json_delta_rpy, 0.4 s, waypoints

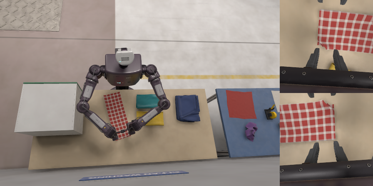R 545 -84 1008, -5 17 -98, 96 26 0, 36. L 514 36 1008, 4 -17 -98, -96 -26 0, 34. Base. Camera 713 -46 2686, -32 12 -94, 7 99 10

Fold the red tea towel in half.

{"right": {"position": {"x": 30.0, "y": 0.2, "z": -136.9}, "rotation": {"roll": -2.0, "pitch": 3.6, "yaw": -2.2}}, "left": {"position": {"x": 31.1, "y": -6.9, "z": -136.2}, "rotation": {"roll": 0.1, "pitch": 4.3, "yaw": -2.3}}, "base": {"forward": 0.2, "left": -0.1, "turn_left": 0.0}}
